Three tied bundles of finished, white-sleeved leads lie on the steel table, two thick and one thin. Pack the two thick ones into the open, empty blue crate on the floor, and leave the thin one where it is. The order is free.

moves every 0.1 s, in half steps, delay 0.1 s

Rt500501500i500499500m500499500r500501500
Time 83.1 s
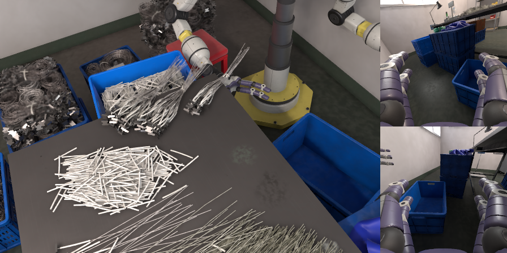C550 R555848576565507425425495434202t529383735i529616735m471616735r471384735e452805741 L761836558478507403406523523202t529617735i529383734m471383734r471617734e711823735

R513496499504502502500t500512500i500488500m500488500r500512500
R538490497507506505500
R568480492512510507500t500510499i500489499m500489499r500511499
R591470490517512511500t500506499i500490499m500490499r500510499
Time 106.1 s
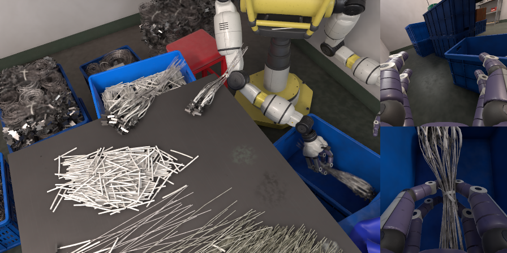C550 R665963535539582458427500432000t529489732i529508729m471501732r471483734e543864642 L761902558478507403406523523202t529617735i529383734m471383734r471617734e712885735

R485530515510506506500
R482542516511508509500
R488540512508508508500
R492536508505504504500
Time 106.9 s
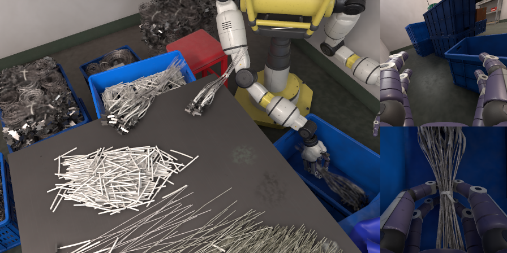C550 R660977539528590468423501436000t529489732i529508729m471501732r471483734e556859641 L761901558478507403406523523202t529617735i529383734m471383734r471617734e712885735

R498498504t500493503i500505505m500507503r500505500
hold
R502496501i500504504r500506499
R500502500t500495501i500511502m500514501r500495499
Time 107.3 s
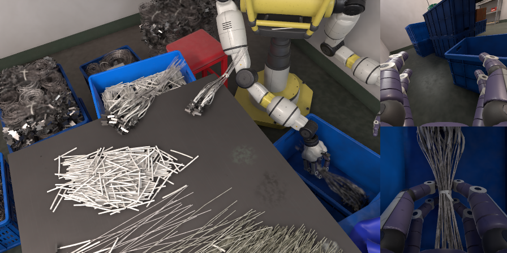C550 R660977540527591468423500436005t529482735i529513735m471509735r471486735e555860641 L761902558478507403406523523202t529617735i529383734m471383734r471617734e712885735

R501496498t501483500i500523500m500524500r500482500
R501488498t501470499i500538498m500534500r500470500
R502480501498500499500t501459497i500547495m500538500r500463500
R500476500t500461496i500543494m500529500r500471500
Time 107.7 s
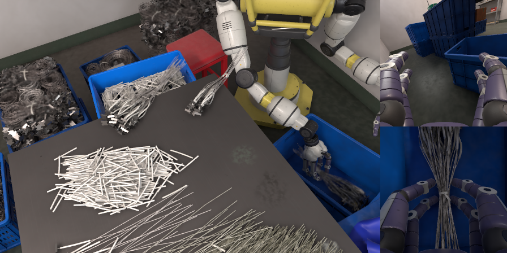C550 R661975539527591468423500436058t530458735i529542734m471536735r471465735e555860641 L761902558478507403406523523202t529617735i529383734m471383734r471617734e712885735

R501468503494502498500t500485500i500515500
R505456504492506494500t499502502i500496503
R508458508487510490500t500510503i500488504e452526517
R510470508486510487500t500506501i500492502e458528522
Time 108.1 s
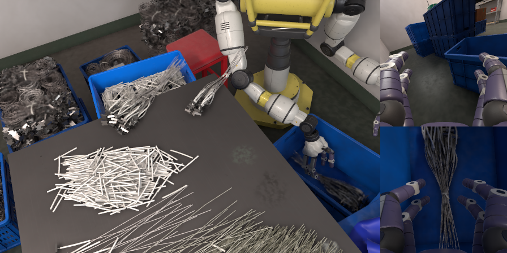C550 R662966540529588462421499439102t530437734i529565734m471558735r471442735e548863642 L761902558478507403406523523202t529617735i529383734m471383734r471617734e712885735

R507486509490506492500e474520520
Ri500498500
hold
hold
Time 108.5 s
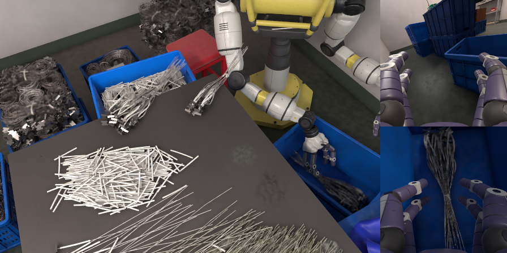C550 R663963541531584456419500442093t530441735i529559735m471558735r471442735e543866645 L761902558478507403406523523202t529617735i529383734m471383734r471617734e712885735

hold
hold
R498498499 L500498500
R499490497e497490501 L500490500e500492500
R499478497e500476500 L501478498e499482497
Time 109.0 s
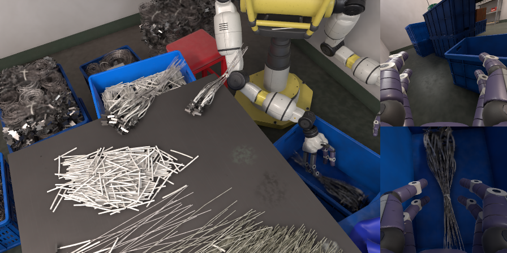C550 R663963541531584456419500442092t530441735i529559735m471558735r471442735e543866645 L761901558478507403406523523202t529617735i529383734m471383734r471617734e712885735

R502466496e502464501 L501468498e499472497
R501462498500500500500e503458503 L500464500500500500500e502466501
R500456500e500456504 L500456500e503460503
R500448500e499454502 L500448500e503460503
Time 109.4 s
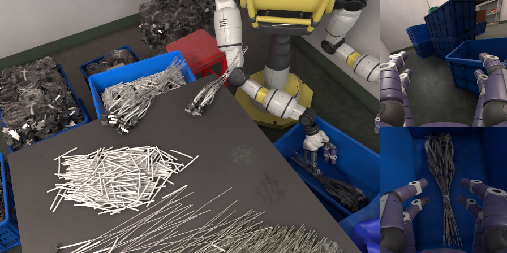C550 R663955540532584455419500442092t530441735i529559735m471558735r471442735e543860645 L761894557478506403406523523202t529617735i529383734m471383734r471617734e712880735

R499452502e499454502 L500450500e505460504
R500458500e501456503 L500458500e503460503
R500462500e503456503 L500462500e502462501
R500460500e504454502 L500462500e498462499
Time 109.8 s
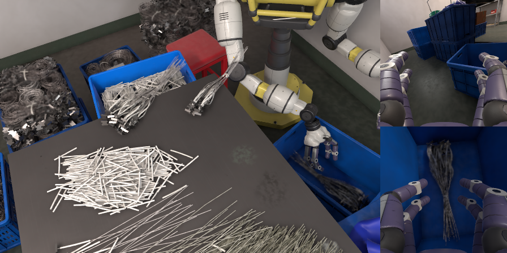C550 R663944540532584455419500442092t530441735i529559735m471558735r471442735e543848646 L761882557478507403406523523202t529617735i529383734m471383734r471617734e712870736

R500460500e504454502 L500462500e500460500
R500460500e501454503 L500460500e502460501
R500460500e501456503 L500460500e502460501
R499462502e501456503 L500460500e501460503
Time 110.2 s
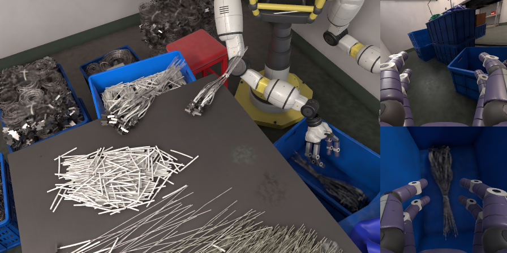C550 R663935540532584455419500442092t530441735i529559735m471558735r471442735e544838646 L761874557478507403406523523202t529617735i529383734m471383734r471617734e713861736

R501462503e503456503 L500460500e500460500
R502458501e501454503 L500456500e502458501
R500460500e504456502 L500460500e502458501
R500460500e502456501 L499460502e501460503
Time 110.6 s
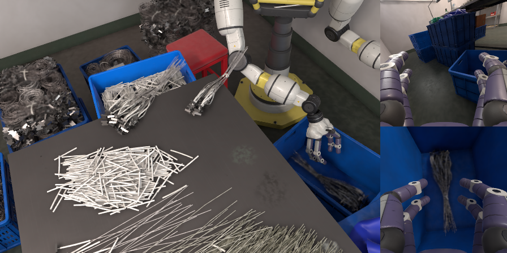C550 R663928540532584455419500442092t530441735i529559735m471558735r471442735e544831646 L761866557478507403406523523202t529617735i529383734m471383734r471617734e713855736

R501462503e501458503 L499462502e499460502
R502460501e501456503 L500460500e500460500
R500460500e502458501 L500462500e500460500
R500460500e500458500 L500462500e502460501
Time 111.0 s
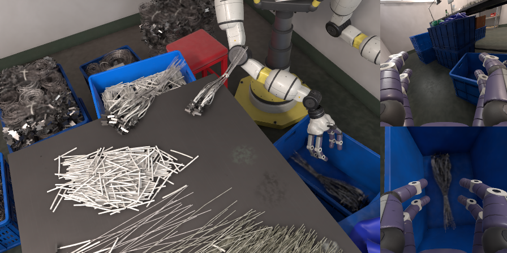C550 R663918540532584455419500442092t530441735i529559735m471558735r471442735e545819647 L761857557478507403406523523202t529617735i529383734m471383734r471617734e713844736

R500458500e500458500 L499458502e501460503
R500460500e502458501 L500460500e502460501
R502462501e502458501 L500460500e502460501
R502462501e502458501 L500462500e500460500
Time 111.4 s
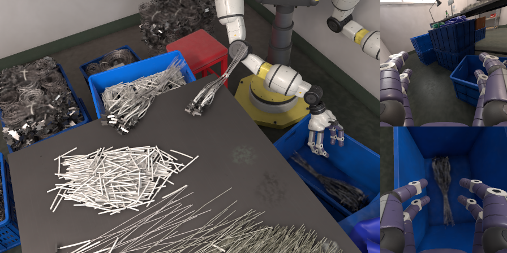C550 R663910540532584455419500442092t530441735i529559735m471558735r471442735e545810647 L761848558478507403406523523202t529617735i529383734m471383734r471617734e713835736

R500466500e504458502 L500466500e498460499
R499474502e506460502 L500472500e497460497
R499484502e504472502 L500482500e498474499
Re499490502 Le500488500
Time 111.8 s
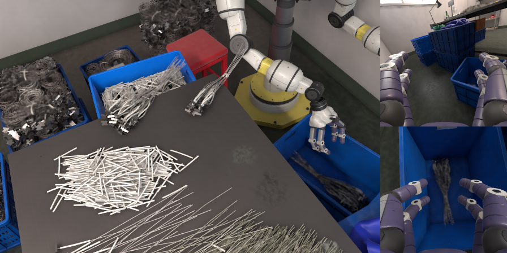C550 R663904541532584455419500442092t530441735i529559735m471558735r471442735e546802647 L761842558478507403406523523202t529617735i529383734m471383734r471617734e713827736

hold
hold
hold
hold
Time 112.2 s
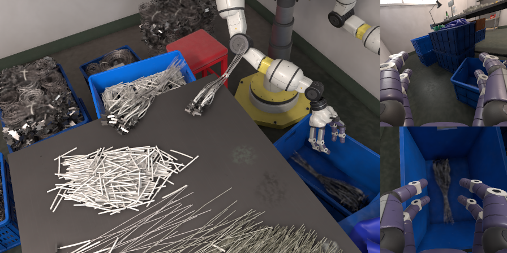C550 R663904541532584455419500442092t530441735i529559735m471558735r471442735e546802647 L761842558478507403406523523202t529617735i529383734m471383734r471617734e713827736

R490478509498502499500t500496500i500504500m500505500r500495500
R478454521494506498500t500484500i500516500m500517500r500483500
R466434535491508496500t500483500i500517500m500518500r500482500
R458424543489510495500e414532533 L500500500
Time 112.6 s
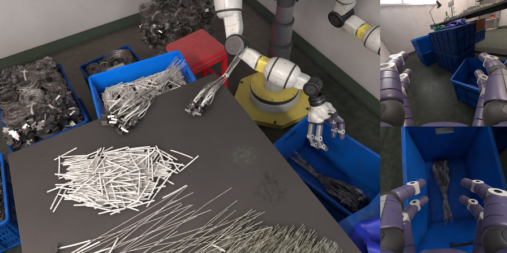C550 R658895545531581451417499445118t530428735i529571735m471571735r471428735e535807651 L761842558477507403406523523202t529617735i529383734m471383734r471617734e713827736

R455418544487512495500e419526533
R455418544489512495500i500502500e431524536
R455418544489512495500e439522537
R454416543489512495500e443520537
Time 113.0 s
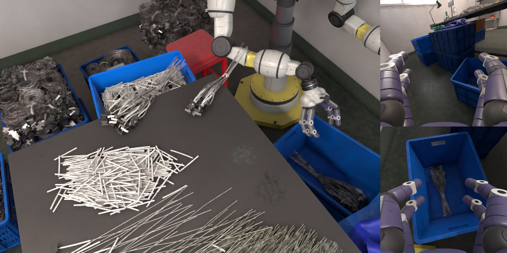C550 R648876555530575441412498452127t530424735i529576735m471577735r471423735e518812659 L761842558477507403406523524202t529617735i529383734m471383734r471617734e713827736

R454418543488512497500e450518536
R452416541488512497500e455516535
R453416539489512495500e461512531
R451412538489514495500e462510528
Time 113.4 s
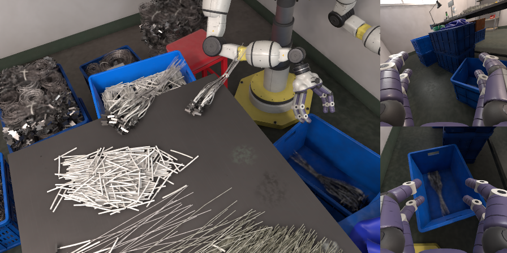C550 R638857564528568433408498460127t530424735i529576735m471577735r471423735e507816667 L761842558477507403406523523202t529617735i529383734m471383734r471617734e713827736

R452414536490512498500e468508524
R452414532490512498500e474506520
R450410527492512499500e477500512
R451410525494512500500e482498506
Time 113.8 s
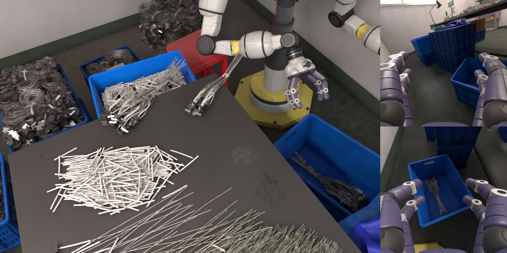C550 R627837571525562426406499467127t530424735i529576735m471577735r471423735e499817672 L761842558477507403406523523202t529617735i529383734m471383734r471617734e713827736

R448408519494512500500e486494498
R448410515496512500500e490492492
R445408512497512501500e494488484
R445408507499512502500e499486478
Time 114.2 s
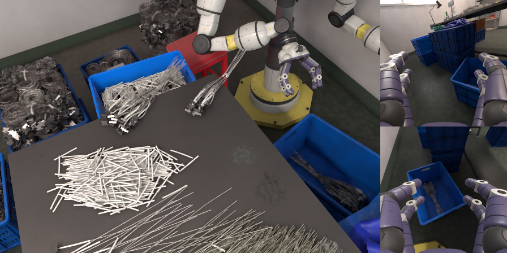C550 R615817575521559422404500474127t530424735i529576735m471577735r471423735e494815672 L761842558477506403406523523202t529617735i529383734m471383734r471617734e713827736

R443408502500512500500e501484472
R440408499502514501500e503480467
R437410495503514503500e504476460
R434412492503512503500e505472457
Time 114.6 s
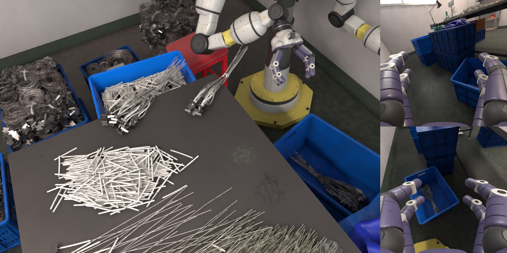C550 R602798576516560421402501481127t530424735i529576735m471577735r471423735e492811666 L761842558478507403406523523202t529617735i529383734m471383734r471617734e713827736

R431420488506512502500e503470456
R426422484507514503500e502466453
R423426481507514503500e500462454
R421432477509514504500e496464457
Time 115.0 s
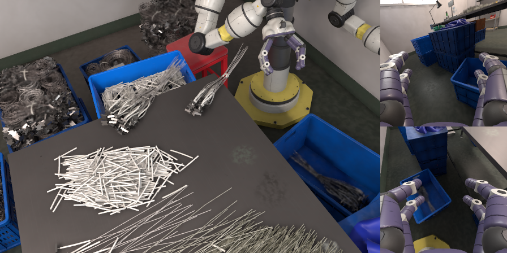C550 R586781573510563423401501488127t530424735i529576735m471577735r471423735e490804658 L761842558478507403406523523202t529617735i529383734m471383734r471617734e713827736

R411436474510514502500e491462459
R409444473510514502500e485462463
R406450471510514502500e471456466
R405454469511516500500e437430465
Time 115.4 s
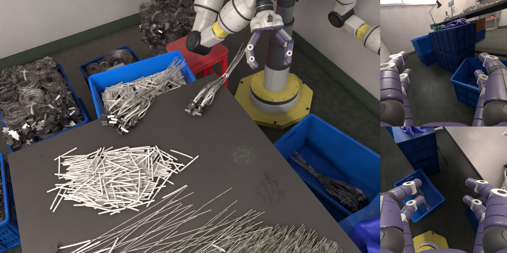C550 R567769568505569428400502495127t530424735i529576735m471577735r471423735e485797652 L761842558478507403406523523202t529617735i529383734m471383734r471617734e713827736

R400462469513516501500e415414471
R398464470513514501500e413418481
R398470470513512499500e422432495
R395474471512514497500e427440504
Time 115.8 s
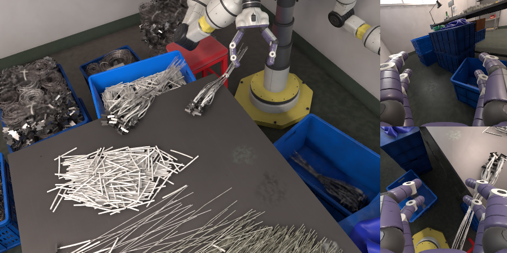C550 R545762562498575434400503505127t530424735i529576735m471577735r471423735e467780648 L761842558478507403406523523202t529617735i529383734m471383734r471617734e713827736

R395480471512514497500e412424513
R396484474512512497500e397404522
R394484473512514497500e391392532
R395490477513514495500e401398539
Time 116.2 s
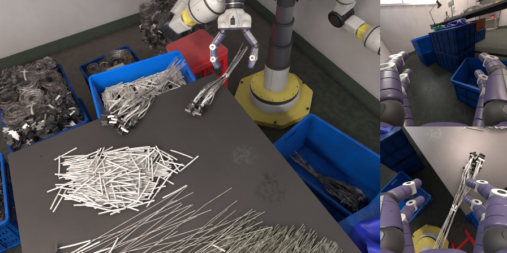C550 R522759556494582442401504517127t530424735i529576735m471577735r471423735e446761653 L761842558478507403406523523202t529617735i529383734m471383734r471617734e713827736

R394492479511514494500e426430541
R391494480511514494500e452464536
R393498481511514494500e457462536
R393500481511514494500e451450538
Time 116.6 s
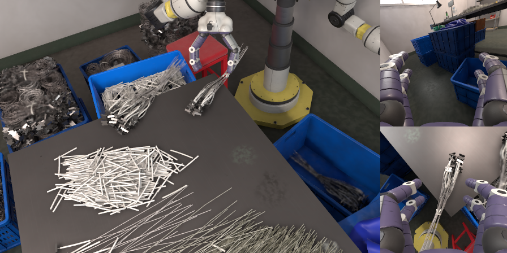C550 R499758552492587451404506527127t530423735i529576735m471577735r471423735e434749660 L761842558478507403406523523202t529617735i529383734m471383734r471617734e713827736

R390502484511516494500e463460532
R390504484511518494500e474478526
R393506485510518496500e484486517
R393508487510518498500e485484515
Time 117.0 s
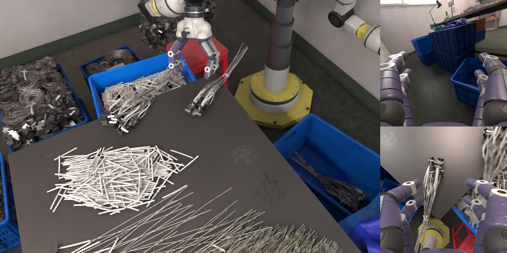C550 R475759549491592462408508540127t530423735i529576735m471577735r471423735e427743666 L761842558478507403406523523202t529617735i529383734m471383734r471617734e713827736

R395510486510518498500e486478513
R393512487512518498500e478458517
R391512487511520500500e479454515
R390512488511520500500
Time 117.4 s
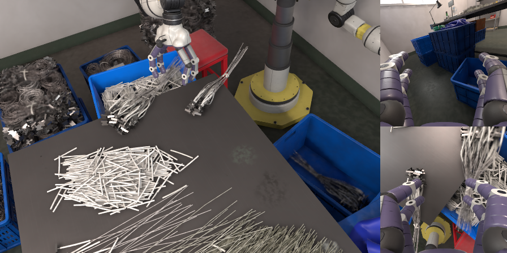C550 R452762547490595472415506552127t530423735i529576735m471577735r471423735e424735669 L761842558478507403406523523202t529617735i529383734m471383734r471617734e713827736

R393514487509520499500
R394516488509520499500
R407512489507516503500
R420512488507514505500
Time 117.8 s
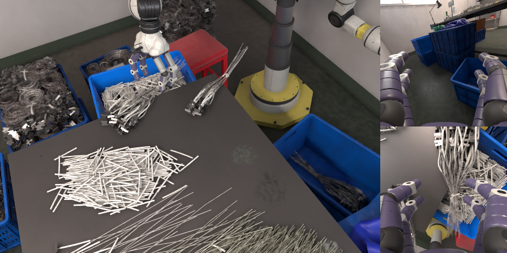C550 R430764545491598482422504563127t530423735i529576735m471577735r471423735e424732667 L761842558478507403406523523202t529617735i529383734m471383734r471617734e713827736

R440512492506512507500
R457508493504510506500
R476504496
hold
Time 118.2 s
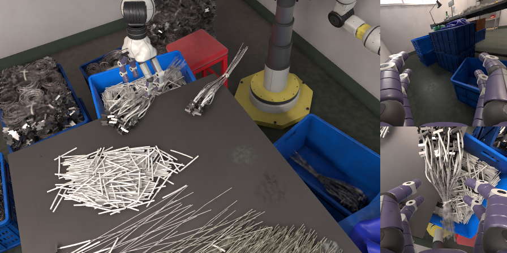C550 R420766544489599487427501568127t530423735i529576735m471577735r471423735e425730664 L761842558478507403406523523202t529617735i529383734m471383734r471617734e713827736

hold
hold
hold
hold
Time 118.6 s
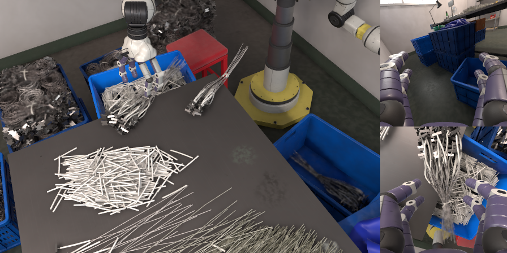C550 R420766544487598486427500568127t530423735i529576735m471577735r471423735e425730664 L761842558478507403406523523202t529617735i529383734m471383734r471617734e713827736

R493520491509490493500
R488542482517482485500e526486459
R490564478520488483500e534486449
R491568485516496487500
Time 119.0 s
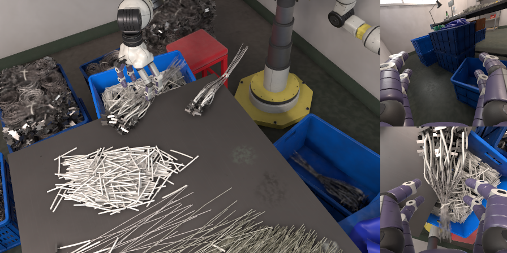C550 R418775542498600496421501562127t530423735i529576735m471577735r471423735e430728657 L761842558478507403406523523202t529617735i529383734m471383734r471617734e713827736

R497564492509500495500
R500560496
R500548500
R499540502
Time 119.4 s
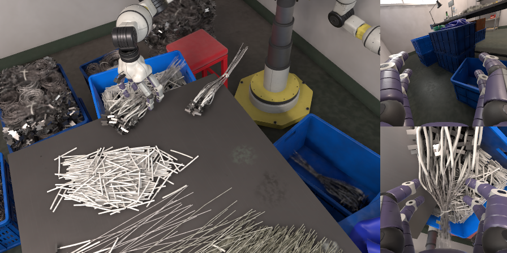C550 R418787541501600501421500561129t530422735i529577735m471577735r471423735e433732654 L761842558478507403406523523202t529617735i529383734m471383734r471617734e713827736

R498524499t500502500
hold
Rt500502500
hold
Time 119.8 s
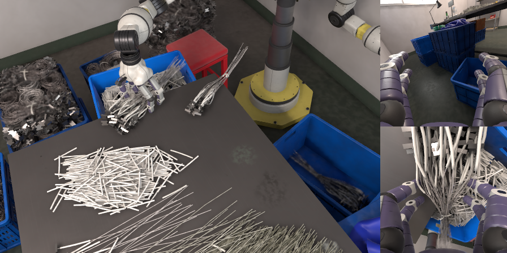C550 R418790541501600499421501561128t530423734i529577735m471577735r471423734e433734655 L761842558478507403406523523202t529617735i529383734m471383734r471617734e713827736

Rt500501500i500495500m500495500r500505500
hold
Rt499500500r500505500
Rt499500500i500495500m500495500r500506500
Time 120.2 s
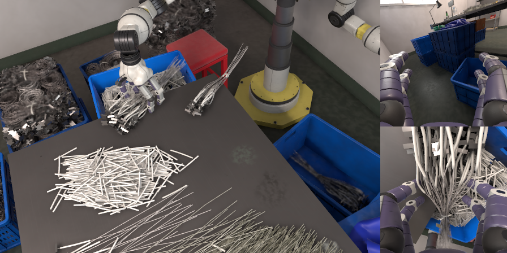C550 R418790541501600499421501561124t529423734i529573735m471572735r471425734e433734655 L761842558478507403406523523202t529617735i529383734m471383734r471617734e713827736

Ri500500499m500495500
Rt501500500i500501500m500495500r500506501
Rm500495500r500501501
Rm500495500
Rm500495500
